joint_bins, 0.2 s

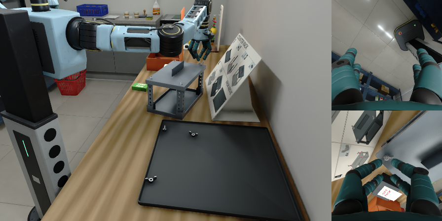R joints 77 68 -60 76 -99 107 40, 490 -483 1053, 0 0 -100, -82 57 0, 16, tips 18 -16 131, 19 16 131, -19 16 131, -19 -16 131. L joints 153 74 -116 128 -55 107 -64, 312 270 1173, 0 0 -100, -48 -88 0, 112, tips 19 66 131, 19 -66 131, -19 -66 131, -19 66 131. Torso joints 715. Base. Camera -597 -903 1404, 76 42 -49, 49 -87 0

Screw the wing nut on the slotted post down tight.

126 133 128 137 130 128 48 36 128 128 128 128 128 128 128 128 128 128 128 128 128 128 128 128 128 128 128 255 128 128 128 128 128 128 128 128 128 128 128 128 128 128 128 128
